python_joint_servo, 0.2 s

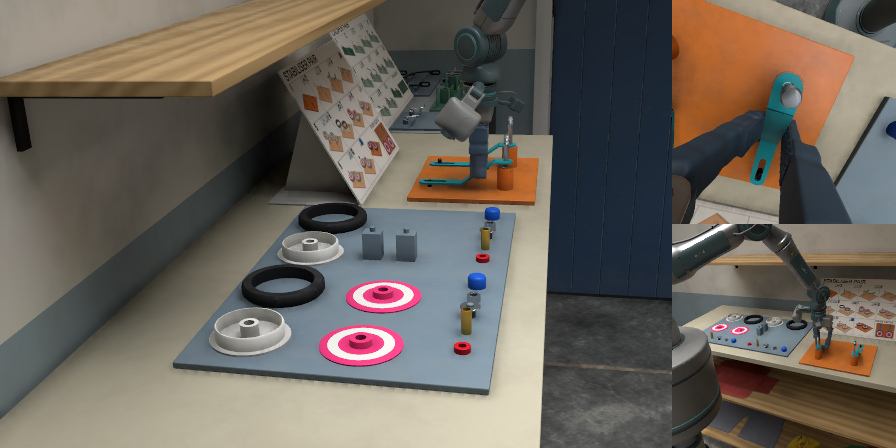R joints 59 62 82 1 35 -39, 357 -542 47, 1 0 -100, 35 94 0, 25. Torso joints 320. Base. Camera 818 1022 536, -10 -93 -34, -99 13 -5
arm.servo_j([1.030, 1.086, 1.436, 0.010, 0.610, -0.678])
arm.gripper.move(0.025)
torso.move(0.320)
base.move(0.000, 0.000, 0.000)

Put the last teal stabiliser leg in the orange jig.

arm.servo_j([1.030, 1.098, 1.432, 0.010, 0.599, -0.679])
arm.gripper.move(0.000)
